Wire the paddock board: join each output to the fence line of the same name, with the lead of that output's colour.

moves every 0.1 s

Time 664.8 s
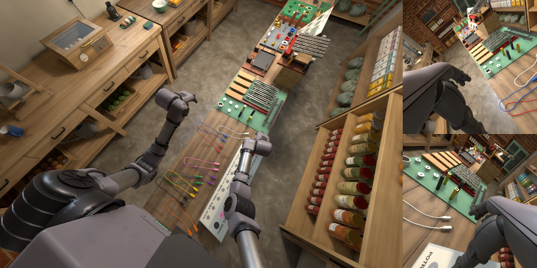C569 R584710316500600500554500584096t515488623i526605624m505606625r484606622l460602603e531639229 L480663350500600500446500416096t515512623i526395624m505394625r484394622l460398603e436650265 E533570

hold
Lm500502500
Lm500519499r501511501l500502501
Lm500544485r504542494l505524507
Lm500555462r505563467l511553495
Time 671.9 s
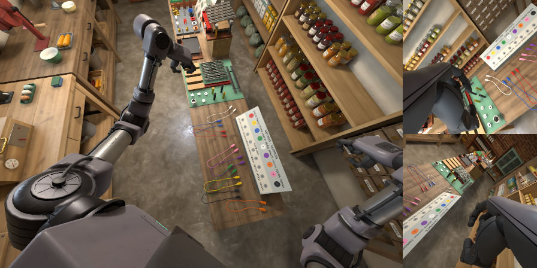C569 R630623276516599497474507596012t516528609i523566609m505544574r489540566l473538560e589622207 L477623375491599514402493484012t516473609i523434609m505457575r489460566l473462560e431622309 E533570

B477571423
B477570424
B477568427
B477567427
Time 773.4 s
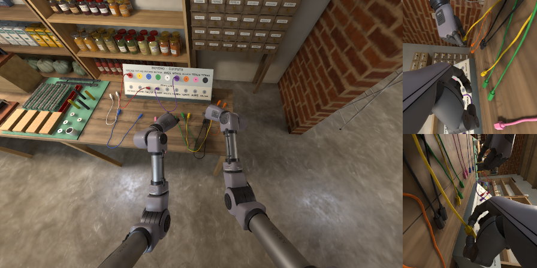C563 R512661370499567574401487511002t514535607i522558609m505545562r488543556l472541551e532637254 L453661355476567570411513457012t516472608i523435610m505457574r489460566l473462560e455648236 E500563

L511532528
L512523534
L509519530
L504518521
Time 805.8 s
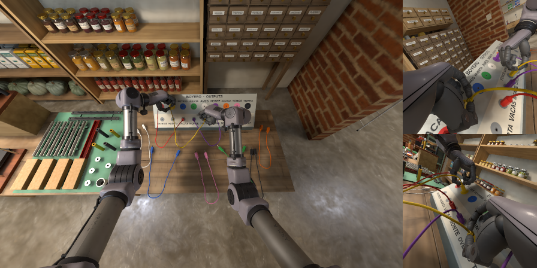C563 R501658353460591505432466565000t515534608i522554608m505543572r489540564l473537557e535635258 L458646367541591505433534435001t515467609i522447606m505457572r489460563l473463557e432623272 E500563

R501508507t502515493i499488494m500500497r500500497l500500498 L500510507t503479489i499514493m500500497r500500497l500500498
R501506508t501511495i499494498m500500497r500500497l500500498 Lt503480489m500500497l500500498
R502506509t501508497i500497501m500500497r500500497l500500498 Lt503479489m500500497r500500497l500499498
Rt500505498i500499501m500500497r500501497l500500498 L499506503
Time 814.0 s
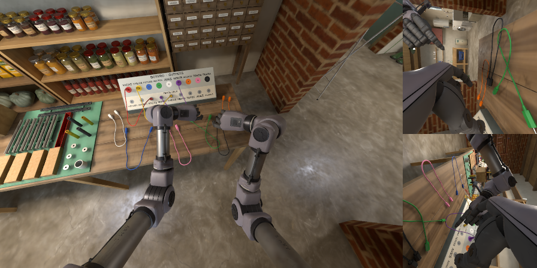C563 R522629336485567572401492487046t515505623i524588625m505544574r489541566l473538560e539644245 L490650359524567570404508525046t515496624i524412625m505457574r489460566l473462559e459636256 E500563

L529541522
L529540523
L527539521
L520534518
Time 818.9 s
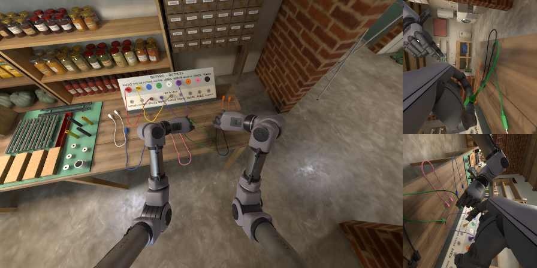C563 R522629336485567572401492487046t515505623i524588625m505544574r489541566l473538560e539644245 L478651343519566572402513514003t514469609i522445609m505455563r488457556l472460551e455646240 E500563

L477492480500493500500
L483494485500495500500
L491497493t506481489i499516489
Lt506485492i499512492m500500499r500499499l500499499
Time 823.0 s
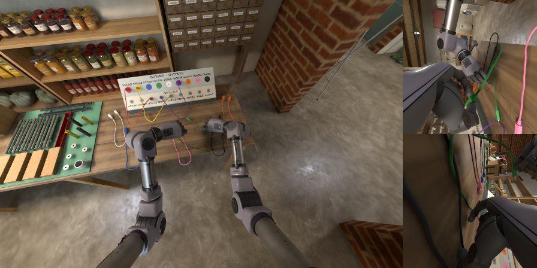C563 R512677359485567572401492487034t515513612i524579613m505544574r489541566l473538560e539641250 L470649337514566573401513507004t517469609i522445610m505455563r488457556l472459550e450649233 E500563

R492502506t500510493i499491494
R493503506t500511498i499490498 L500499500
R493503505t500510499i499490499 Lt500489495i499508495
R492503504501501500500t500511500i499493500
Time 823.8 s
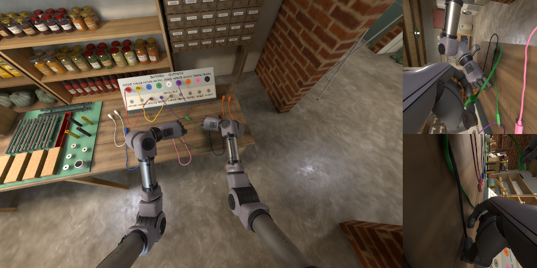C563 R507678363487567573401492490007t516530607i522560607m505544573r489541565l473538559e536638253 L470648337514566573401513507004t515469609i522445610m505455563r488457556l472459550e450649233 E500563

R500501503500501501500t502517492i498481490m500500497
Rt502516493i499485493m500500497r500500497l500500498
R500500500500502501500t499494504i501512507m500500503r500499503l500500502
R500500499500502501500t498493504i501514507
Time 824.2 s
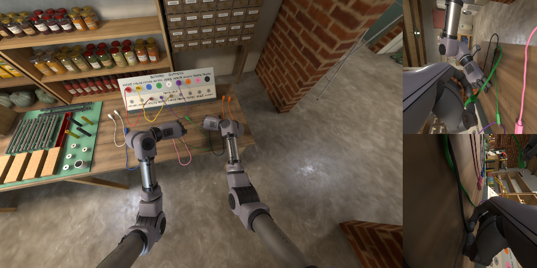C563 R507679364487567573401490492000t516536606i522555607m505544573r489540564l473538558e536638253 L470648337514566573401513507004t515469609i522445610m505455563r488457556l472459550e450649233 E500563

R499500499500502501500t498492504i501516507m500500503r500500503
R500501500500501502500t500497501i501508503
R499502500499501502500
R500502499t500501499
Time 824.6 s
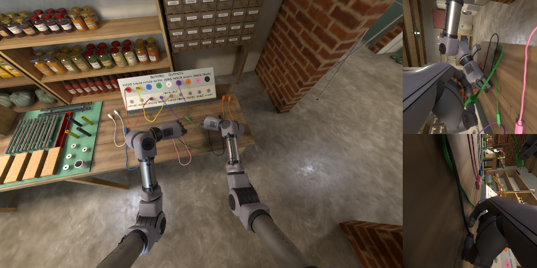C563 R507678364487567573401488494009t516530608i522564610m505544574r489540566l473538559e536638253 L470649337514566573401513507004t515469609i522445610m505455563r488457556l472459550e450649233 E500563

Rt500501500i500501501
hold
Ri500500501
R500502501500502501500t500503500i500497500
R501502503499505504500t500504500i499495500
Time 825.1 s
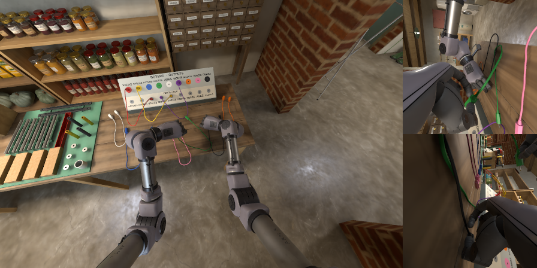C563 R507678364488567573401486496006t515532608i522563610m505544574r489540566l473538559e536638253 L470649337514566573401513507004t515469609i522445610m505455563r488457556l472459550e450649233 E500563

R502502503499506504500i499494500
R502502502i499495500 Lt503490495
Rt500502500i499495500
Rt500502500i499495500
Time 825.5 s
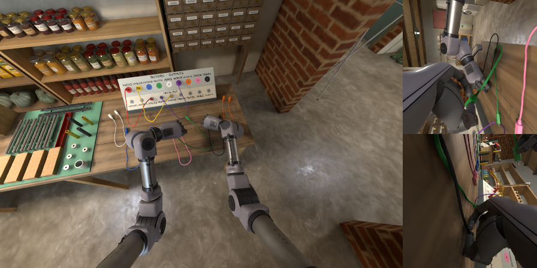C563 R508678365489567573401483500000t515536609i522556610m505544574r489540566l473538559e536639252 L470648337514566573401513507004t516469609i522445609m505455563r488457556l472459550e450649233 E500563

Rt500503500i500495500
Rt500504500i499495500
R502497497t500501500i500497500
R502488495t501507496i499493496m500500499r500500499l500500499
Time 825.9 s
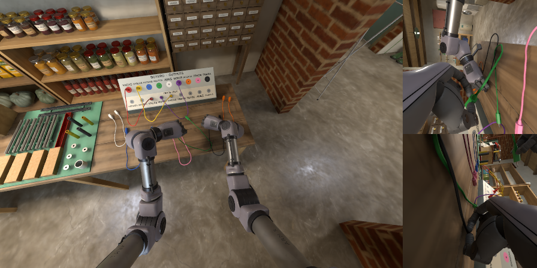C563 R508677364489567573401484500000t515537609i521553611m505544574r489540566l473538559e536639252 L470648337514566573401513507004t516469609i522445609m505455563r488457556l472459550e450649233 E500563

R499479493500498500500t503515491i499486490m500500497r500500497l500500497
R494477490500493500500t502514492i499487491
R489483489500489500500t502511495i499490494m500500497r500500497l500500498
R484491489500485500500t503512494i499488492m500500497r500500497l500500498
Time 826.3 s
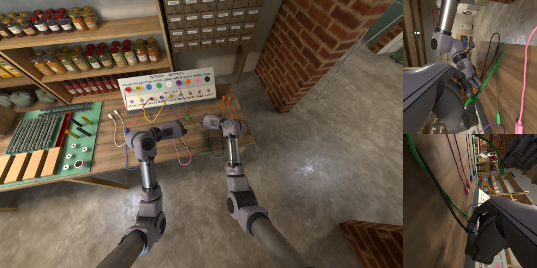C563 R504669360481567572402484489000t513539608i521552610m505544571r489540563l473538556e535640250 L470648337514566573401513507004t516469609i522445609m505455563r488457556l472459550e450649233 E500563

R482497490500483501500i499490493m500500497l500500498
R481499490500482501500m500500497r500500497l500500498
R482500489500482500500t504512494i499488492m500500497l500501498
R483501487500482500500i499489492m500500497r500501497l500501498
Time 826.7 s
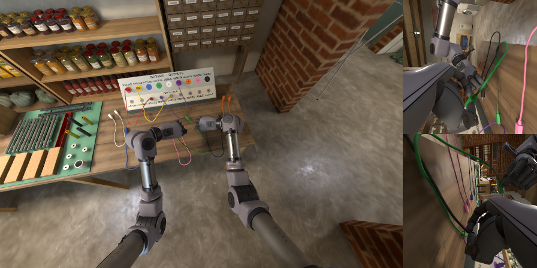C563 R495669355462567564408484463000t513539608i521552610m505544567r489540559l473539553e535637255 L470648337514566573401513507004t516469609i522445609m505455563r488457556l472459550e450649233 E500563

R484502485500483500500i499488492m500500497r500501497l500501498
R485503483500483500500i499489492m500500497l500501498
R486503481499482500500t503509495i499491494r500501498
R486503480499482500500m500501498l500501499
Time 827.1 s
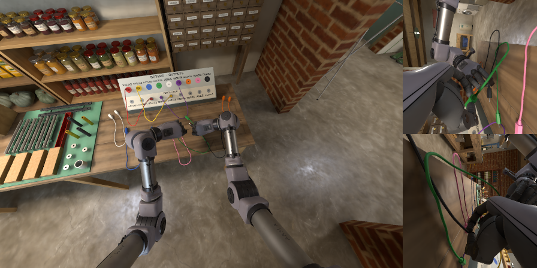C563 R489670347447567552421484441000t513539608i521552610m505544563r488542556l472540551e535634259 L470648337514566573401513507004t516469609i522445609m505455563r488457556l472459550e450649233 E500563

R488506482500484500500t504510495i499490493r500502499
R490512485500488500500i499491494
R494517491499492500500
R497518496
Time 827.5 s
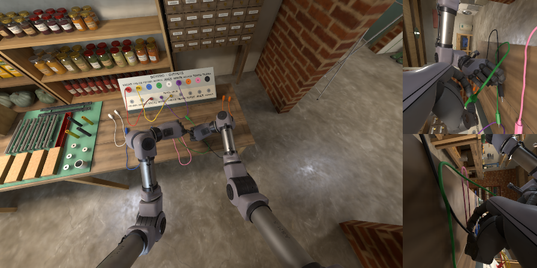C563 R484676341439567543432483429000t513539608i521552610m505545562r488543555l472540551e534631261 L470649337514566573401513507004t516469609i522445609m505455563r488457556l472459550e450649233 E500563

R500514500i499490493
Ri499491494
hold
hold
Rt503509496
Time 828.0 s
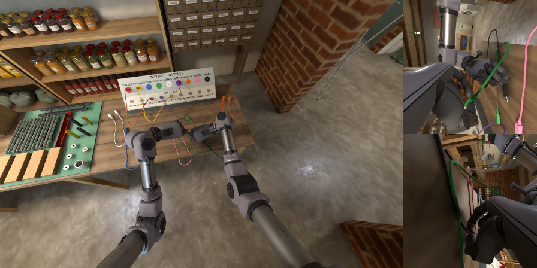C563 R485678341439567543431483429000t513539608i521552610m505545562r488543555l472540551e534630262 L470648337514566573401513507004t516469609i522445609m505455563r488457556l472459550e450649233 E500563

Rt503504497i500496496m500499503r500499503l500499502
Rt503495500i501506499m500499506r500499505l500499504
Rt502489501i501512500m500499510r500497508l501497506
R500500500t502488502i501513501m500500509r500499506l501498506
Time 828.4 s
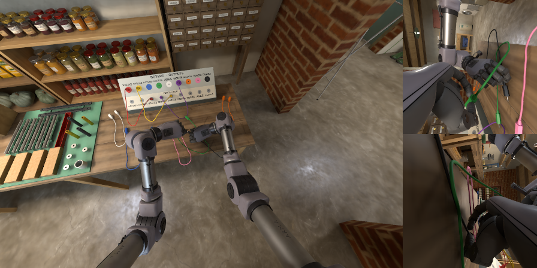C563 R485678341439567543431483429005t515532608i522561609m505543571r489541562l473538556e534630262 L470648337514566573401513507004t516469609i522445609m505455563r488457556l472459550e450649233 E500563

Rt500492501r500499505
Rt500497500i500503500l500500503
Rr500499502
hold
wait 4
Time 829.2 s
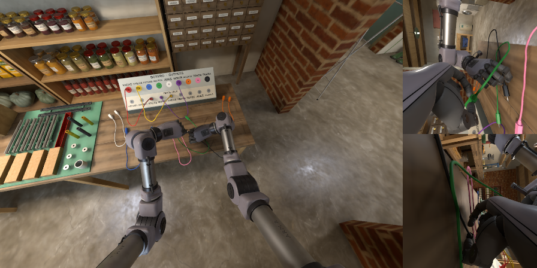C563 R485678341439567543431483429013t515527609i523566610m505544574r489540566l473537560e534630262 L470648337514566573401513507004t516469609i522445609m505455563r488457556l472459550e450649233 E500563

R500498500502498499500
R500496500503497498500
R499491500
R500488500
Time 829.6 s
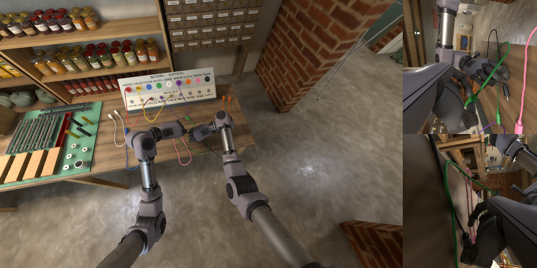C563 R484675341439567543433486427013t515527609i523566610m505544574r489540566l473537560e533630262 L470648337514566573401513507004t516469609i522445609m505455563r488457556l472459550e450649233 E500563

R500487500
R502486500
R508484498
R515483496
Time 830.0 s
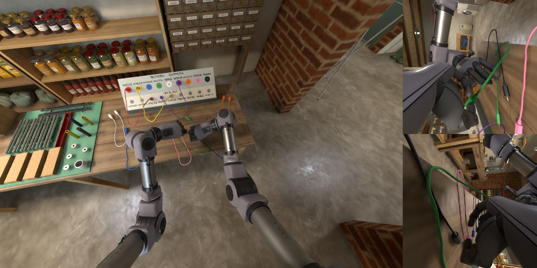C563 R487669341440567543433486427013t515527609i523566610m505544574r489540566l473537560e533632261 L470648337514566573401513507004t516469609i522445609m505455563r488457556l472459550e450649233 E500563

R524478494
R530471493
R531470493
R528472493
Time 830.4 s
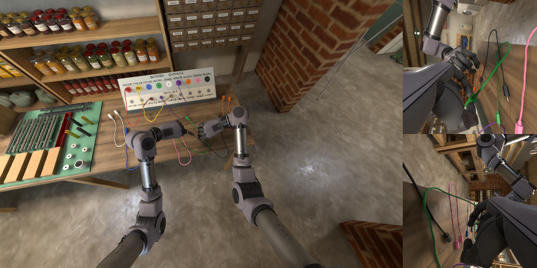C563 R499657337440567543433487427013t515527609i523566610m505544574r489540566l473537560e539635258 L470648337514566573401513507004t516469609i522445609m505455563r488457556l472459550e450649233 E500563

R522478495
R515485497
R508492498
hold
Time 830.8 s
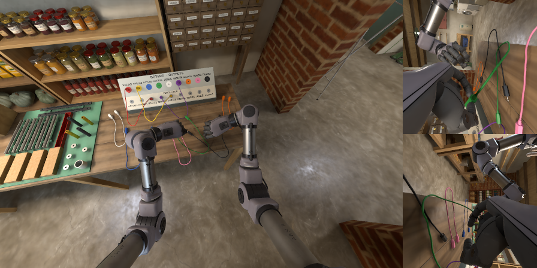C563 R505651336440567543433487427013t515527609i523566610m505544574r489540566l473537560e545637257 L470648337514566573401513507004t516469609i522445609m505455563r488457556l472459550e450649233 E500563

R500500500
hold
hold
hold
L499500499500503497500
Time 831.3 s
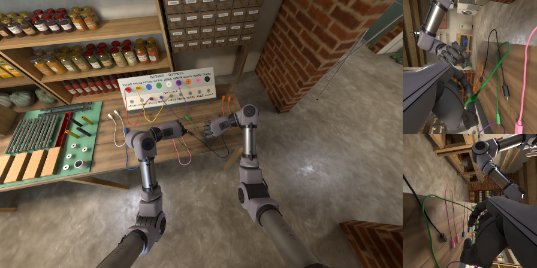C563 R505651336439567543433486427013t515527609i523566610m505544574r489540566l473537560e545636258 L470648337515566573401514507004t516469609i522445609m505455563r488457556l472459550e450649233 E500563

L499500498501506494500
L499499498501504495500t501488495i499509495
hold
L501500500t502490495i500508496
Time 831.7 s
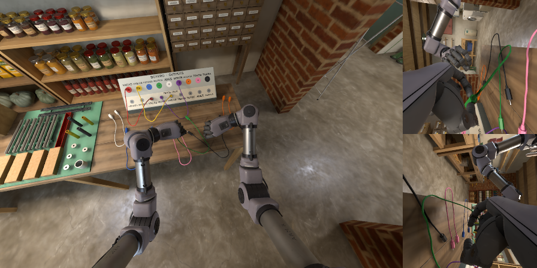C563 R505651336439567543433486427013t515527609i523566610m505544574r489540566l473537560e545636258 L470648336522565573403519512004t515469609i522445610m505455563r488457556l472459550e444650233 E500563

hold
hold
hold
L500500499
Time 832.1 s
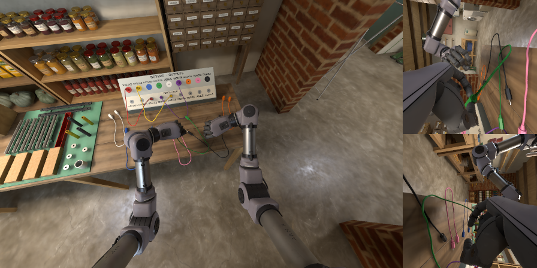C563 R505651336439567543433486427013t515527609i523566610m505544574r489540566l473537560e545636258 L470648336522565573403519512004t516469609i522445610m505455563r488457556l472459550e444650233 E500563

L501500497 B503500500
L502500495500501500500 B505501500
L503500494 B508502501
L503499491 B510503501
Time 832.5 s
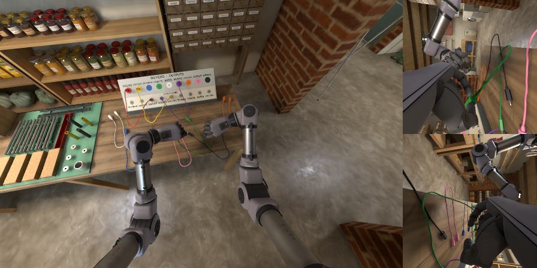C563 R505651336439567543433486427013t515527609i523566610m505544574r489540566l473537560e545636257 L471648334522565573403519513004t516469609i522445610m505455563r488457556l472459550e445650231 E500563

L503500489 B512503501
L504500488 B513503501
L505500487 B514503501
L505500485 B515503501
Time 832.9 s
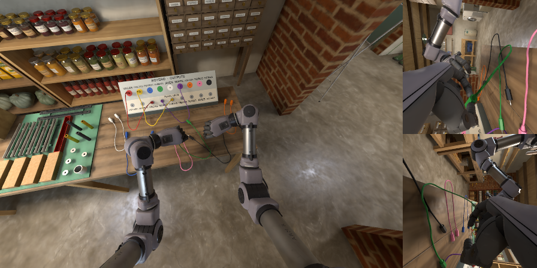C563 R505651336439567543433486427013t515527609i523566610m505544574r489540566l473537560e545636257 L473648328522565573403519513004t516469609i522445610m505455563r488457556l472459550e448652226 E500563

L504500486 B515503501
L504500487 B514503501
L504500488500501500500 B512503501
L504500488 B511503501
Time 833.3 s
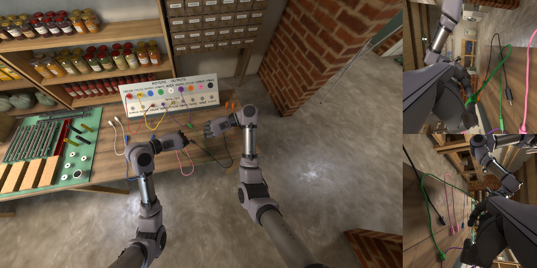C563 R505651336439567543433486427013t515527609i523566610m505544574r489540566l473537560e545636257 L474648322523565573403519513004t516469609i522445610m505455563r488457556l472459550e451652221 E500563

L503500490 B509503501
L502500493 B507502501
L501501496 B505501500
hold
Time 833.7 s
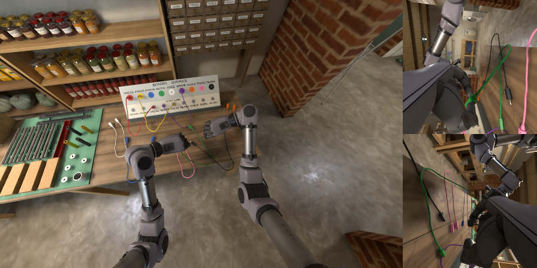C563 R505651336439567543433486427013t515527609i523566610m505544574r489540566l473537560e545636258 L475648320523565573403519513004t516469609i522445610m505455563r488457556l472459550e453652219 E500563

hold
hold
hold
hold
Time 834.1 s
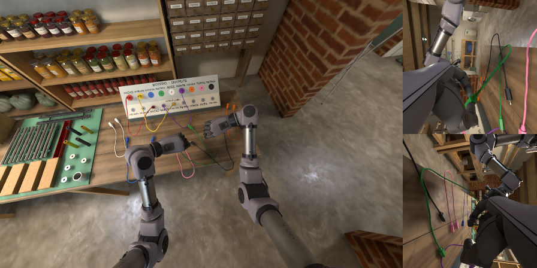C563 R505651336439567543433486427013t515527609i523566610m505544574r489540566l473537560e545636258 L475648320523565573403519513004t516469609i522445610m505455563r488457556l472459550e453652219 E500563

hold
R495510500500504500500
R489520502500509500500
R481529505500512500500
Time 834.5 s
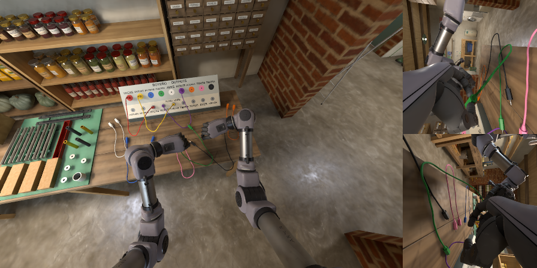C563 R502657337443567548427486433013t515527609i523566610m505544574r489540566l473537560e543638255 L475648320523565573403519513004t516469609i522445610m505455563r488457556l472459550e453652219 E500563

R476533511500513500500
R471530519500510500500
R469524525501506500500
R470518529501503499500
